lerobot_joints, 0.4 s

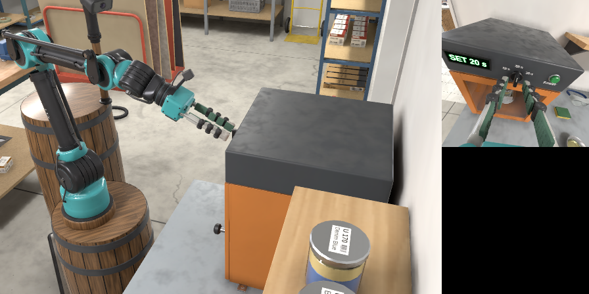R joints -26 -16 86 35 31 -39, 710 288 1288, 64 64 -42, 71 -70 0, 34. Camera 1554 -138 1860, -75 37 -55, 45 89 -1
{"j1.pos": -26.0, "j2.pos": -15.6, "j3.pos": 85.8, "j4.pos": 35.2, "j5.pos": 31.2, "j6.pos": -39.4, "grip.pos": 29}

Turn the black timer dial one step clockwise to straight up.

{"j1.pos": -22.7, "j2.pos": -21.3, "j3.pos": 76.6, "j4.pos": 30.1, "j5.pos": 39.4, "j6.pos": -37.0, "grip.pos": 78}
